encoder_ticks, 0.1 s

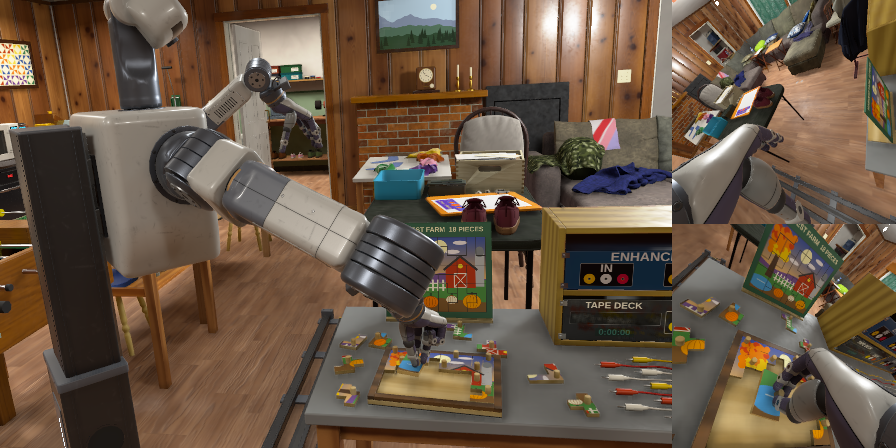R joints 41 71 -79 118 25 -38 54, 445 -268 68, 2 1 -100, 94 34 2, 3, tips 15 37 125, 24 55 125, 7 54 126, -10 42 58, -22 41 53. L joints 75 57 -44 110 66 -98 40, 551 296 446, 0 0 -100, -100 0 0, 96, tips 15 12 123, 21 -106 124, 4 -106 125, -13 -107 122, -28 -104 102. Torso joints 754. Base. Camera -242 -1014 611, 55 80 -25, 82 -57 -6
2513,2852,1145,3389,2329,1617,2662,3,15,37,125,24,55,125,7,54,126,-10,42,58,-22,41,53,2906,2694,1550,3296,2798,932,2506,96,15,12,123,21,-106,124,4,-106,125,-13,-107,122,-28,-104,102,754,0,0,2048

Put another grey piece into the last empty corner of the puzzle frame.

2502,2888,1119,3426,2340,1679,2585,1,14,43,123,23,52,124,7,51,125,-10,42,58,-22,41,53,2906,2694,1550,3295,2797,933,2505,96,15,12,123,21,-106,124,4,-106,125,-13,-107,122,-28,-104,102,754,0,0,2048
